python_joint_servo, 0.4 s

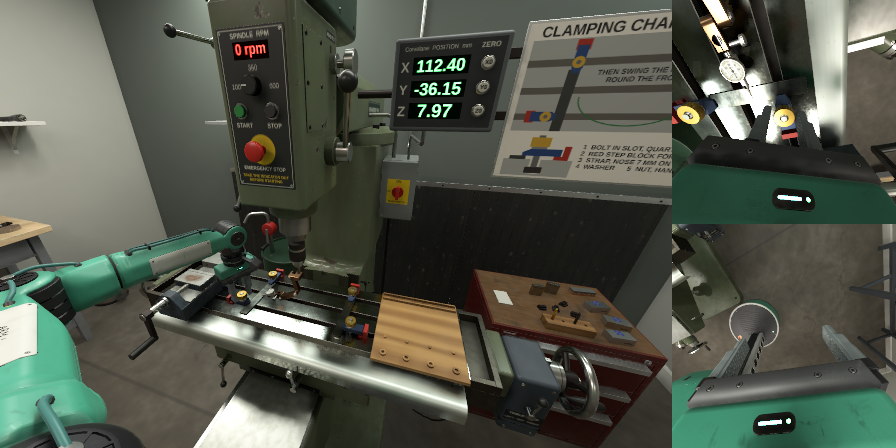R joints 162 71 -124 110 -57 115 -140, 393 -422 381, 0 0 -100, 0 -100 0, 110. L joints 56 84 -59 91 87 -87 86, 497 627 38, 1 0 -100, -99 17 -1, 37. Torso joints 677. Base. Head 32 24. Camera 132 50 553, 77 48 -41, 53 -85 0
right.servo_j([2.823, 1.240, -2.163, 1.928, -1.000, 2.011, -2.442])
right.gripper.move(0.110)
left.servo_j([0.984, 1.471, -1.028, 1.592, 1.513, -1.521, 1.509])
left.gripper.move(0.037)
torso.move(0.677)
base.move(0.000, 0.000, 0.000)
head.move(0.559, 0.417)

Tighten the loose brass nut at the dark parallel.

left.servo_j([0.954, 1.467, -0.996, 1.592, 1.506, -1.528, 2.431])
